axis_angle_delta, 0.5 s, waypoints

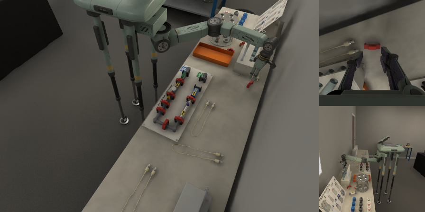R 863 117 100, -1 -1 -100, -36 -93 1, 48. Base. Camera 689 -1024 1080, -25 53 -81, 91 41 -1

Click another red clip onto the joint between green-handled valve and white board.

position: 0.2 -0.4 -4.2; rotation: 0.78 -0.54 -0.31 0.9
